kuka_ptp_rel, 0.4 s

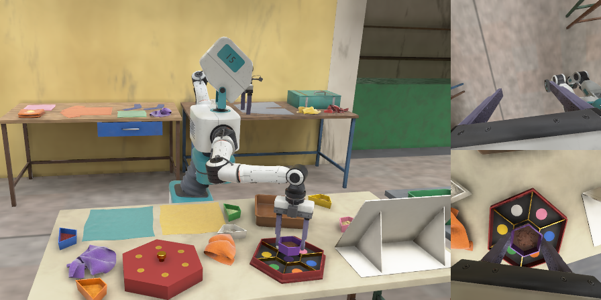R joints 103 112 -92 76 -98 100 -97, 183 -728 871, -1 0 -100, 87 -49 -1, 76. L joints 10 122 4 93 123 -102 5, 333 496 1085, 0 0 -100, 0 -100 0, 128. Torso joints 282. Base. Camera -330 -1913 1606, 21 93 -30, 98 -21 4

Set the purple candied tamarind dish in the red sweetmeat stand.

R: PTP_REL {A1 -0.10, A2 0.02, A3 -0.91, A4 0.08, A5 0.30, A6 -0.94, A7 0.18}
R: GRIP(71.5)
